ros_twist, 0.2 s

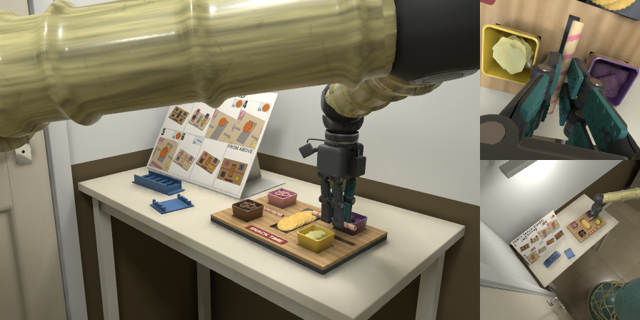R 732 -383 68, 0 1 -100, 99 -14 0, 11. Base. Camera -21 -773 417, 73 63 -27, 65 -76 0

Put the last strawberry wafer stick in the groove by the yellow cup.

twist: {linear: {x: 0.000, y: 0.002, z: -0.075}, angular: {x: 0.01, y: 0.00, z: 0.04}}
gripper: {position: 0.010}
cmd_vel: {linear: {x: 0.000, y: 0.000}, angular: {z: 0.00}}
